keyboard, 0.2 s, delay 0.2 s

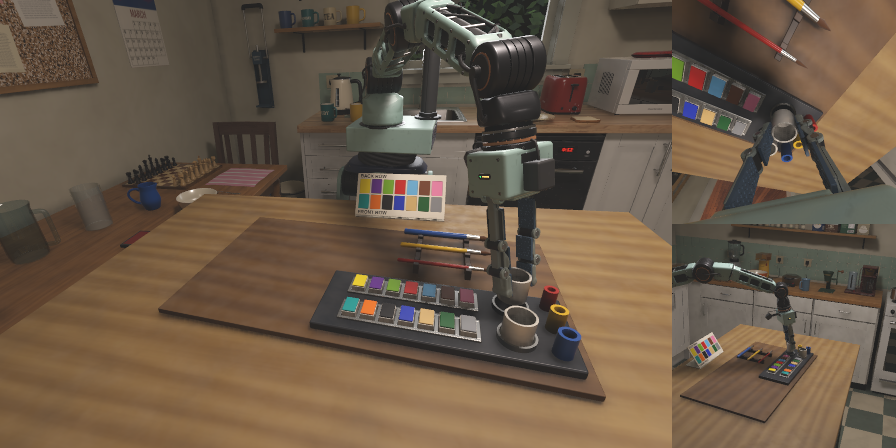R 244 299 408, 12 97 -22, 88 0 47, 38. Base. Camera 383, -2 45 89, 100 4 0

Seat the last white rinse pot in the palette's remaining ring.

> f7 x38
